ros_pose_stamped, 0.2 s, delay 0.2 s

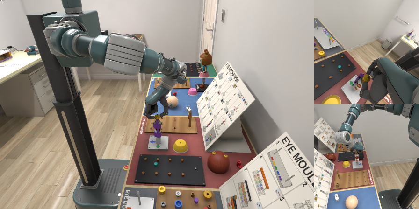R 405 -201 136, 9 -19 -98, -92 -38 -1, 12, tips 18 28 107, 18 65 108, 7 44 67, -10 42 59, -21 41 54. Base. Camera 473 -872 615, -8 85 -52, 100 8 -4
pose: {position: {x: 0.4051, y: -0.2010, z: 0.1361}, orientation: {x: 0.827, y: -0.552, z: 0.089, w: 0.056}}
gripper: {position: 0.0118}
thumb: {thumb_x: 0.0180, thumb_y: 0.0278, thumb_z: 0.1066}
index: {index_x: 0.0181, index_y: 0.0648, index_z: 0.1082}
middle: {middle_x: 0.0067, middle_y: 0.0444, middle_z: 0.0674}
ring: {ring_x: -0.0101, ring_y: 0.0420, ring_z: 0.0593}
little: {little_x: -0.0215, little_y: 0.0407, little_z: 0.0539}
base: {forward: 0.0000, left: 0.0000, turn_left: 0.000}

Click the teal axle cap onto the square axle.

pose: {position: {x: 0.4040, y: -0.1981, z: 0.1361}, orientation: {x: 0.827, y: -0.552, z: 0.089, w: 0.056}}
gripper: {position: 0.0165}
thumb: {thumb_x: 0.0170, thumb_y: 0.0248, thumb_z: 0.1066}
index: {index_x: 0.0171, index_y: 0.0688, index_z: 0.1082}
middle: {middle_x: 0.0067, middle_y: 0.0433, middle_z: 0.0726}
ring: {ring_x: -0.0101, ring_y: 0.0407, ring_z: 0.0646}
little: {little_x: -0.0215, little_y: 0.0406, little_z: 0.0572}
